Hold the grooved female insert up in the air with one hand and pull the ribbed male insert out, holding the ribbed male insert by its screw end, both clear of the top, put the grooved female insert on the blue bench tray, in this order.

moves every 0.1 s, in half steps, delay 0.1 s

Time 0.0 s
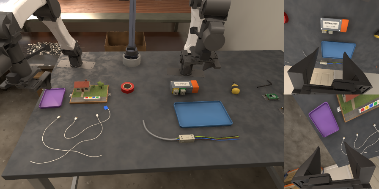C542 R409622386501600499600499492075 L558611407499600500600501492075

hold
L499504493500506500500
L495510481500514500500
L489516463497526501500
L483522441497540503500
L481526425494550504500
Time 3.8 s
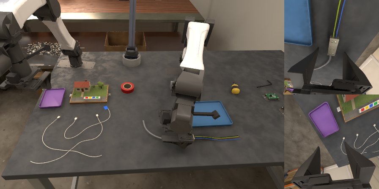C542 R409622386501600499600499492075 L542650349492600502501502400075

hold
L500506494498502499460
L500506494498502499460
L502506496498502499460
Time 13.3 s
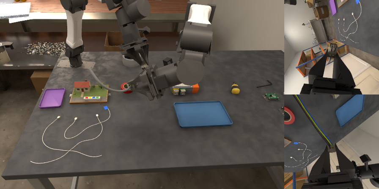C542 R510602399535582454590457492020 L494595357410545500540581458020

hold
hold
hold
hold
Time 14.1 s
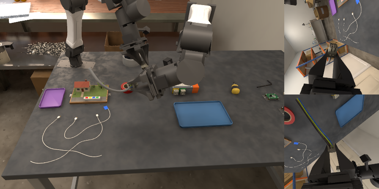C542 R510602399535582454590457492020 L494595357410545500540581457020

hold
hold
hold
L502500505
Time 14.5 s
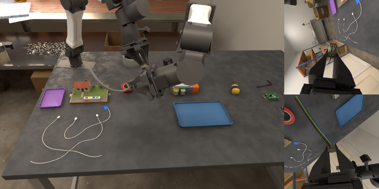C542 R510602399535582454590457492020 L494595357410544500540581457020

L520510508498504495500
L545524517495506487500
L581540529487510475500
R497500501 L612556543483512463500
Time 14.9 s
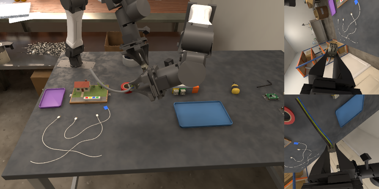C542 R510602399535582454590457492020 L497597357411546500542580456020

R497512492498498504500 L635566550479512452500
R497528481498498510500 L647570553477514447500
R497548466495498517500 L652572551476516442500
R497566449493498523500 L656572548476516442500
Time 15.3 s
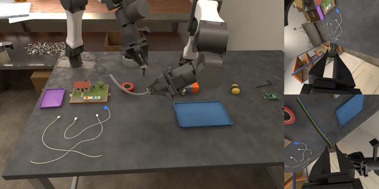C542 R509604398533583455591459492020 L515605363421562498554567450020

R497570436489498526500 L658570547479516441500
R496570427487496527500 L658570547481516442500
R496568422485496526500 L657568544482518440500
R496568422484496528500 L658568542483518441500
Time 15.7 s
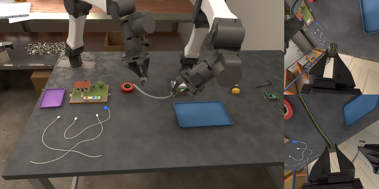C542 R509615390523585453595470493020 L536615371439579496566548443020

R495570424484496528500 L659568539483518441500
R496574427486496529500 L658572536485518442500
R494578432485496531500 L655576533486518440500
R493580439485496531500 L649582528486518440500
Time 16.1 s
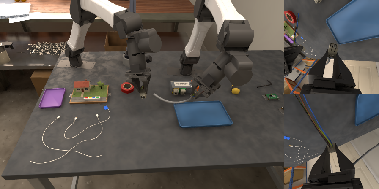C542 R509626380512585449598483495020 L558625379461592496573529438020

R492578451486496529500 L633588519487518443500
R495574461487498525500 L611592510487518447500
R496566472488498519500 L578586494487516458500
R498558480 L551572482
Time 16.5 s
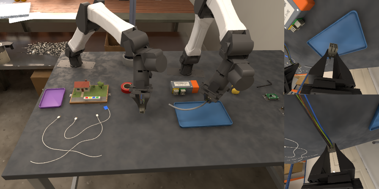C542 R508639375501584446600497497020 L574638386483599498573511432020

R500550485 L531558472
R501546487 L521548472
R505536487 L514538476
R505528487 L510530480
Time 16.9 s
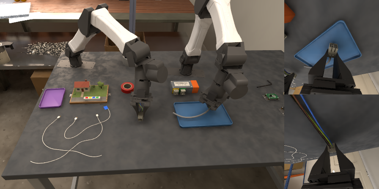C542 R507647374498583445600501498020 L579647385492600496571503430020

hold
hold
hold
hold
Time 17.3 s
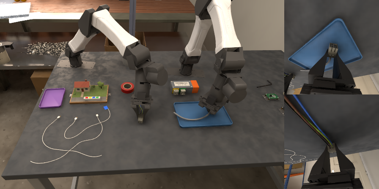C542 R506649373497582444600502498020 L579650384492599494571502430020

R506504496499500497510 L503502497496502498510
R503496499500500496514 L501498498496502498514
R501484507 L502484501
R495470522500500500508 L504464502499500497508
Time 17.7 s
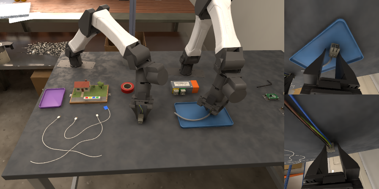C542 R507648373499582443600500498034 L579650384492599493571501430034

R498444540 L507434503499500497500
R498420556500502500518 L510408508501500498518
R497412564 L510394517
R493416564 L508398527
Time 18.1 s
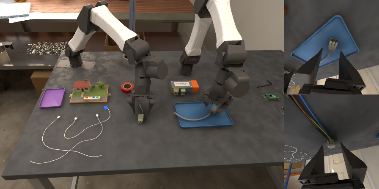C542 R508640378501582442600499500060 L580640382493599489571497430060

R486440548 L504426532
L502458531
hold
hold
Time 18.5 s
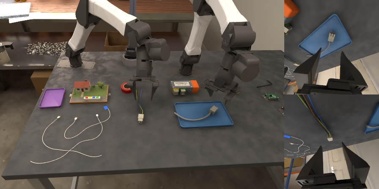C542 R508632385500582443600499499060 L581630384493599490571498430060

hold
hold
hold
hold
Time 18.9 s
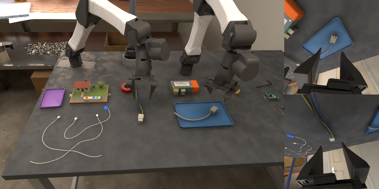C542 R507632385499582443600500499060 L581629385492599492571500430060

hold
hold
hold
hold
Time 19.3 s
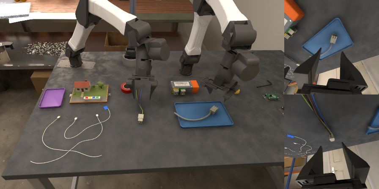C542 R507632385499582443600500498060 L581629385492599493571500430060

hold
hold
hold
hold
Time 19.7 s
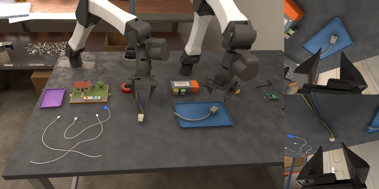C542 R507632385499582443600500498060 L581629385492599493571500430060

done
